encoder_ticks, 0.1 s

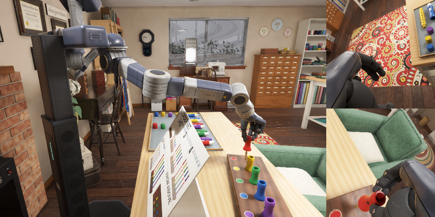R joints 90 77 -88 42 105 -51 -43, 387 -730 131, 1 0 -100, 96 -28 1, 19, tips 15 27 124, 24 61 125, 6 61 125, -10 43 56, -22 42 51. L joints 64 71 -52 115 73 -97 17, 442 249 332, 0 0 -100, -94 34 0, 50, tips 15 -15 124, 24 -79 125, 6 -79 125, -10 -40 66, -22 -39 59. Torso joints 677. Base. Camera -427 -1000 496, 69 66 -29, 69 -73 -1
3077,2925,1044,2521,3238,1467,1563,19,15,27,124,24,61,125,6,61,125,-10,43,56,-22,42,51,2778,2858,1457,3355,2874,949,2240,50,15,-15,124,24,-79,125,6,-79,125,-10,-40,66,-22,-39,59,677,0,0,2048

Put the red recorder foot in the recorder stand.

3075,2924,1045,2516,3240,1464,1561,4,17,41,121,23,54,123,6,55,123,-10,43,56,-22,42,50,2778,2858,1457,3355,2874,949,2240,50,15,-15,124,24,-80,125,7,-79,125,-10,-40,66,-21,-39,59,677,0,0,2048
